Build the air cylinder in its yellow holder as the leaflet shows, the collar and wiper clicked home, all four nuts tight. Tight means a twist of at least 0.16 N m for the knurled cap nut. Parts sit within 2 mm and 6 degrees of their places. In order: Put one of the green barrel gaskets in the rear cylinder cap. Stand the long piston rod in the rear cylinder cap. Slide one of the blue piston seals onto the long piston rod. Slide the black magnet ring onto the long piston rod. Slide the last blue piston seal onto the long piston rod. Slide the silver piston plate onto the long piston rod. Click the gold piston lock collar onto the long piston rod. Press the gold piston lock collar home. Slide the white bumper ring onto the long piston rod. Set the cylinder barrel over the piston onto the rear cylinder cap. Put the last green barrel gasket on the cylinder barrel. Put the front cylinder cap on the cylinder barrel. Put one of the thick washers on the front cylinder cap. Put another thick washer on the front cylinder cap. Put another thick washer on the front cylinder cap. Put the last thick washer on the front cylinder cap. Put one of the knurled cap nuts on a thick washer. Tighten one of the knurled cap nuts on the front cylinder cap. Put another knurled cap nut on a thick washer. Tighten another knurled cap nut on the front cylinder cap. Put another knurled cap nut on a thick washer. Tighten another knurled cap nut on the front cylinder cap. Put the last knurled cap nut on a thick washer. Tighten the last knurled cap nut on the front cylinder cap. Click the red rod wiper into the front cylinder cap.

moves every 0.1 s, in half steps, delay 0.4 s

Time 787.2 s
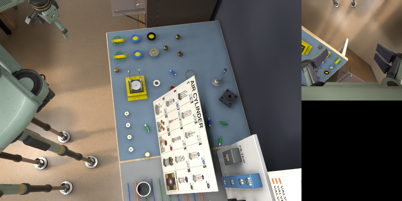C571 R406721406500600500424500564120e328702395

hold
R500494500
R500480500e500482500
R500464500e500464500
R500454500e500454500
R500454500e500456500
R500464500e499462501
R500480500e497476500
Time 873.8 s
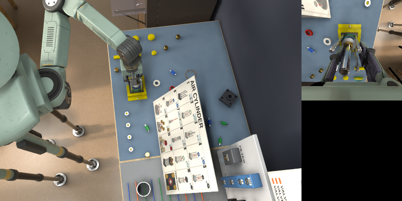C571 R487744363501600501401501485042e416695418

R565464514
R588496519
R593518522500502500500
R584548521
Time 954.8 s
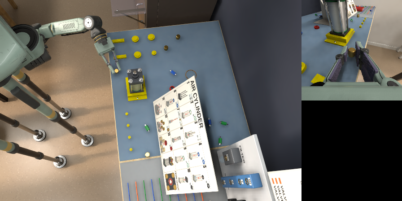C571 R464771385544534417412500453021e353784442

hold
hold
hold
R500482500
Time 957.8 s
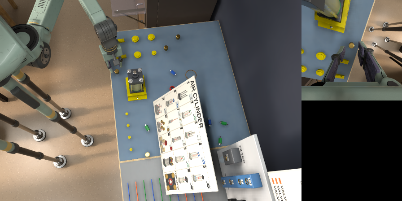C571 R465759383501600497408500462036e415699461

hold
R499522501
R499542504
R500552506
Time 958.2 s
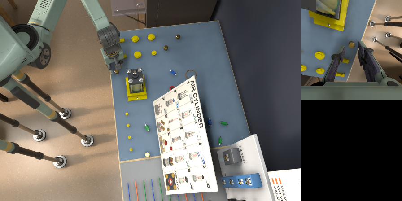C571 R465761383500600500408500461036e417699460

R500542503501500499475
R500528500
hold
R500502500
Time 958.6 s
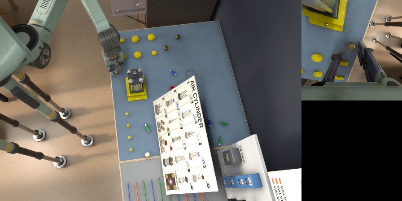C571 R465769384500600500408500462036e417702461

hold
hold
R500488500
R501472499
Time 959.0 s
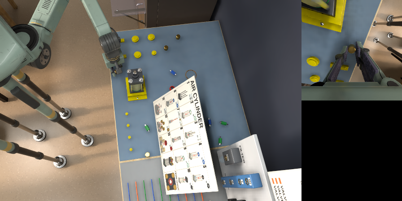C571 R465772384500600500408500462020e418703461

R503442497500498500500
R504418496500494500500
R510404493500486500500
R515402487499478501500e510460479
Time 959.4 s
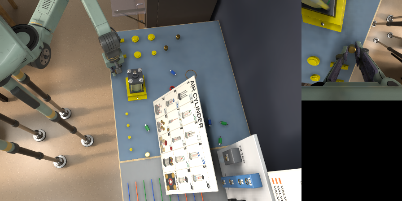C571 R465768384500600500408500461019e417702460

R525402477500468503500e534476474
R532408470501456501500e542470466
R542414460500442500500e551462454
R549420453500434500500e555464450
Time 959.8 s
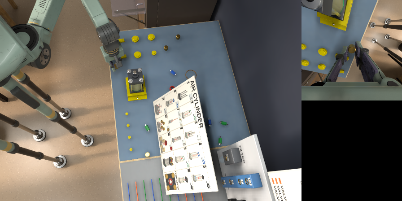C571 R467750382501600500412500453019e417693458

R552432450500430500500e562478449
R548446455500434500500e549474450
R534480469501454499500e530482467
R517514486501476499500e520508489
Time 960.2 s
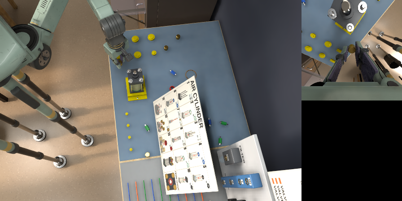C571 R475732375500600500436500423019e427687449

R507522496e513520501
hold
hold
hold
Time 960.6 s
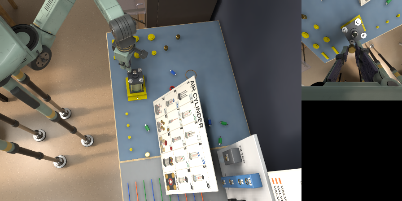C571 R483728368500600501467501406019e435684442

R500502500
R501506501
R500514500
R500520500
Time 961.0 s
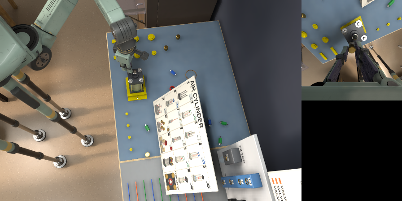C571 R483728368500600500467500406019e436686442

R500522500
R500520500
R500512500
R500504500499500499500
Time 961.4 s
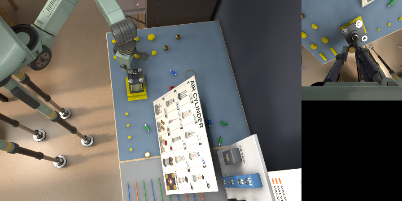C571 R483731368500600501466500406019e436687443

hold
hold
R500500500500550500500
R500500500500600500500
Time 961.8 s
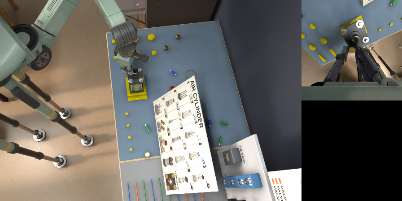C571 R483733368500600500467500406019e436688443

R500500500500624500500
R500500500500624500500e514524500
R500500500500624500500e504506499
R500500500500622500500e503504500
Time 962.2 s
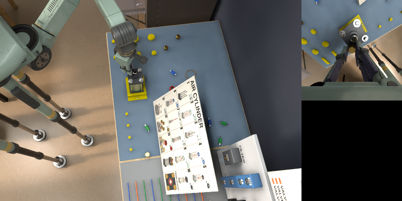C571 R483733368500600500429500430019e438692444

R500500500500622500500e501500499
R500500500500624500500e504506499
R500500500500626500500e500500500
R500500500500624500500e497494500
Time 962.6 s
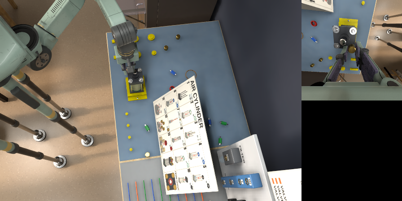C571 R483733368500600500401500511019e440696444

R500500500501624499500e500500500
R501500501501626499500e500500500
R501500501500626500500e503504500
R501500501500618500500e497494500
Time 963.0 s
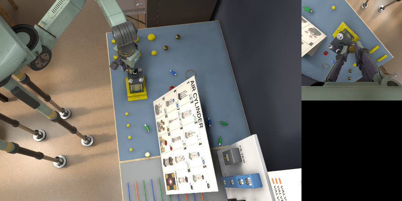C571 R483733368500600500446500584019e440696444

R500500500500576500500
R500500500500530500515
R500500500500506500505
hold
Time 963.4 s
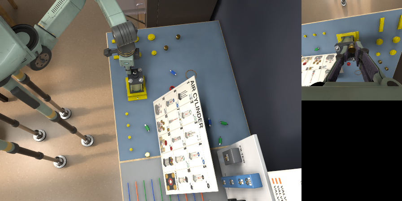C571 R483733368500600500521500598019e440696444

R500500500
R500496500500490500500
R500478500500450500500
R500462500500404500500e469434492
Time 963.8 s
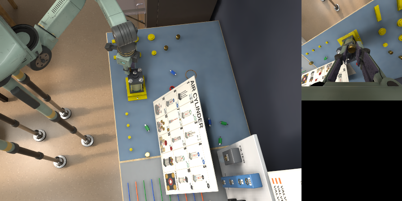C571 R483733368500600500534500594025e440696444

R500468500500382500500e465430490
R500486500500376500500e480462494
R500500500500374500500e496494499
R501502501500374500500e499500501
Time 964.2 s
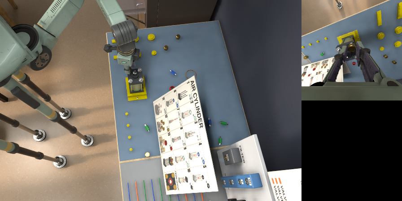C571 R483729368500600500500500600025e438690443

R500500500500376500500e497496500
R500498500500376500500e500500500
R500500500500374500500e501504501
R500502500500376500500e497498500
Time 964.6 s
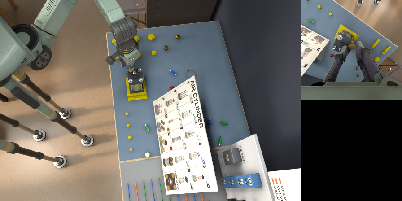C571 R483728368500600500422500562025e435685442

R500512500500376500500e500504503
R500522500500374500500e503512506
R500528500500376500500e501510507
R500526500500384500500e503514506
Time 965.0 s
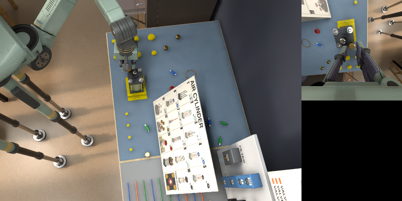C571 R483728368500600500406500467025e435685442

R500516500500426500500e503512506
R500506500500470500488
R500500500500500500500
R500500500500508500500
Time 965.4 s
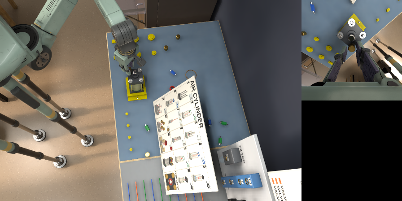C571 R483733368500600500455500411025e435687443

hold
hold
hold
hold
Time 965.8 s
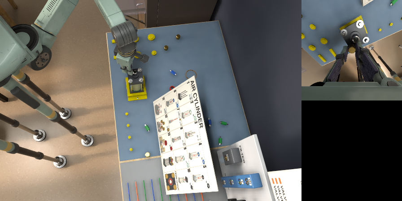C571 R483734368500600500464500407020e436688444

R500500500500550500500
R500500500500600500500
R500500500500622500500
R500500500500622500500e516530501
R500500500500620500500e501506501
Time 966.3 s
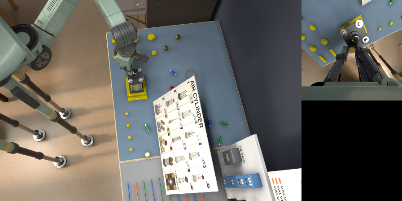C571 R483734368500600500443500418019e437689444

R500500500500620500500e499500501
R500500500500624500500e497494500
R500500500500624500500e503506500
R500500500500622500500e500500500
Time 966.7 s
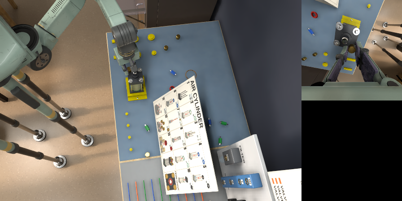C571 R483734368500600500402500480019e440696444

R500500500500624500504e503504500
R500500500500624500500e500500500
R500500500500626500500e497494500
R500500500500622500500e500500500
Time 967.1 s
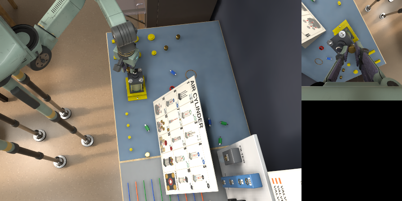C571 R483734368500600500423500564019e440696444

R500500500500620500500e500500500
R500500500500624500500
R500500500500616500500e517534500
R500498500500576500500
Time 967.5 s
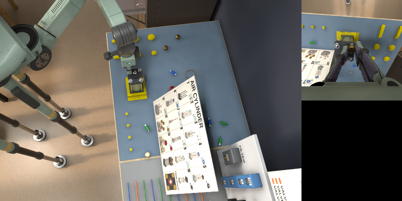C571 R483734368500600500501500600019e440696444

R500498500500530500515
R500498500500506500505
hold
hold
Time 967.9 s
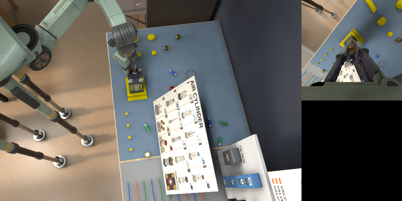C571 R483734368500600500571500571019e443701444

R500500500500490500500
R500490500500450500500
R500480500500404500500
R500472500500380500500
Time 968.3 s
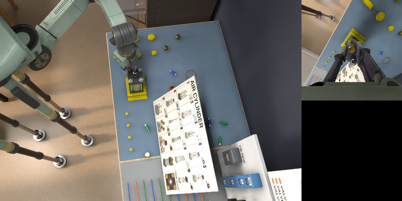C571 R483733368500600500571500570025e443701444

R500472500500376500500e462426493
R500482500500376500500e469444494
R500494500500374500500e480470497
R503500500499376499500e496496501
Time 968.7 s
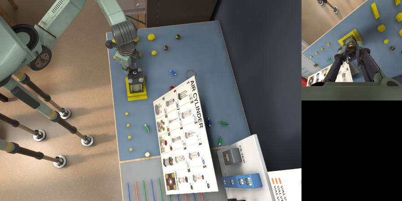C571 R483729368500600500512500599025e439693443

R501500501500376500500e501504501
R500500500500378500500e499498501
R500500500500376500500e497498500
R500500500500376500500e501502501
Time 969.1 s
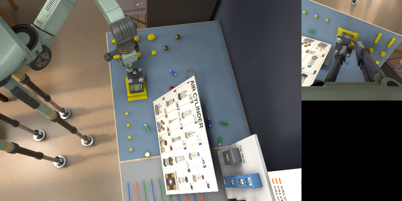C571 R483728368500600500437500578025e435685442

R500502500500376500500e494494500
R500512500500378500500e496496501
R499522501500374500500e500508506
R500528500500376500500e507520507
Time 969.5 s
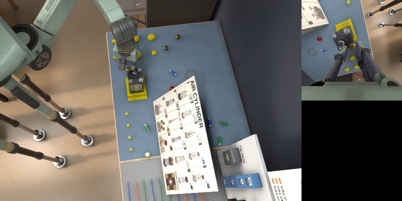C571 R483728368500600500400500499025e435685442

R500528500500384500500e506516506
R499518499500424500500e500506503
R500506500500470500488e499500501
R500500500500498500500
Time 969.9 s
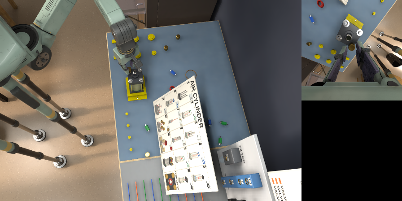C571 R483732368500600500437500422025e435686443

R500498500500508500500
hold
hold
hold
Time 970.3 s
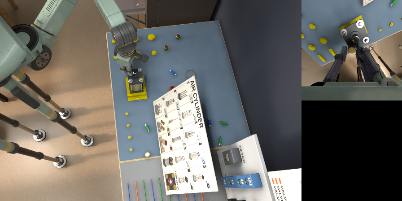C571 R483734368500600500466500406020e435687443

hold
R500500500500550500500
R500500500500600500500
R500500500500622500500
R500500500500620500500e518536501
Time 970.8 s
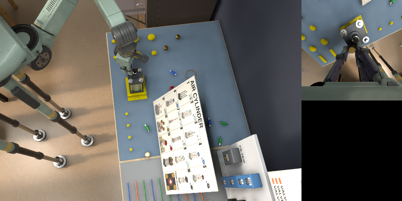C571 R483734368500600500464500407020e435687443

R500500500499624501500e508516500
R500500500499622501500e500498500
R500500500500624500500e500498500
R500500500500622500500e503506500
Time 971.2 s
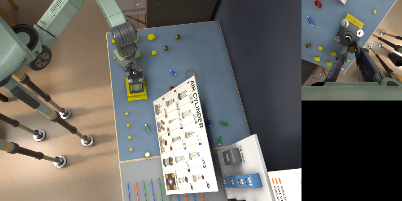C571 R483734368500600500405501470019e440696444

R500498500500624500500e500500500
R500498500500624500500e503504500
R500498500500622500500e500498500
R500498500500624500500e494490500
